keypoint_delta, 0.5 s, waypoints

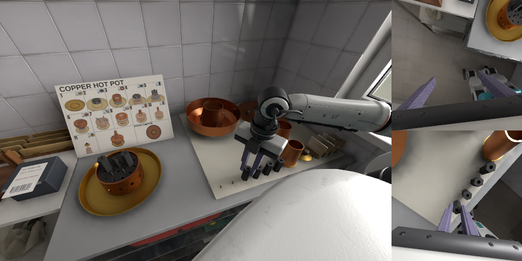R 180 434 312, 0 100 0, 74 0 -67, 23. L -390 239 -68, 0 100 0, 77 0 64, 128. Base. Head -40 40. Camera 1368, 0 64 77, 100 0 0

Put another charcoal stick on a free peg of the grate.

R450458506520500485484500513 L500500500 B500500500
